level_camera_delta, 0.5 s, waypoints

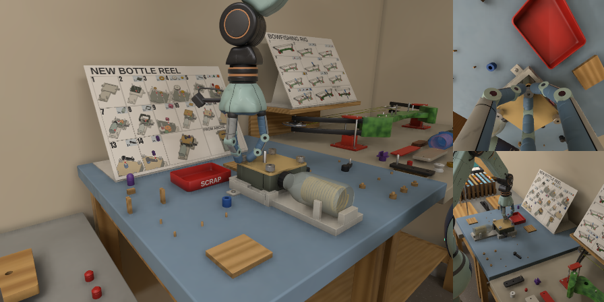R 31 167 582, -1 100 0, 56 0 83, 11, tips 0 -13 146, 12 5 146, -13 7 146. Base. Camera 243, 0 26 97, 100 1 0

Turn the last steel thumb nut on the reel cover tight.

R501499499500530500489t500518489i475491483m525486482 B500500500
